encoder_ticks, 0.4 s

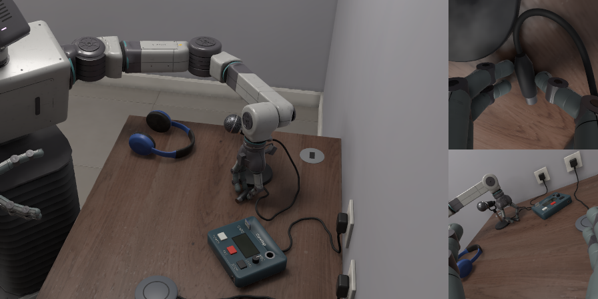R joints 37 48 -10 132 -87 40 -93, 542 -66 238, 45 89 -7, 80 -44 -40, 126, tips 0 -75 146, 12 74 147, -12 74 147. L joints 99 72 -74 80 -88 90 6, 641 462 21, 0 -12 -99, 100 -4 0, 23, tips 0 21 145, 12 -18 146, -12 -20 146. Torso joints 69. Camera 1549 -310 1088, -63 48 -61, 59 81 3
2467,2590,1932,3550,1058,2504,987,126,0,-75,146,12,74,147,-12,74,147,3173,2863,1203,2957,1047,3077,2111,23,0,21,145,12,-18,146,-12,-20,146,69

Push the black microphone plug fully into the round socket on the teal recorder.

2467,2590,1932,3550,1058,2504,987,126,0,-75,146,12,74,147,-12,74,147,3173,2863,1203,2957,1047,3077,2111,21,0,22,145,12,-18,147,-12,-14,146,69
